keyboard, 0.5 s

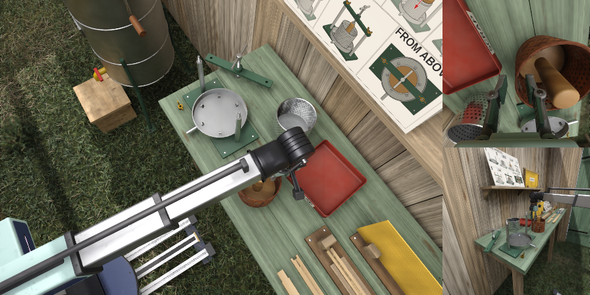R 158 895 259, 0 100 0, -96 0 -29, 32. Base. Camera 1003, -2 93 36, 100 2 0

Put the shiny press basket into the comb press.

> d10 r40 w75 q7
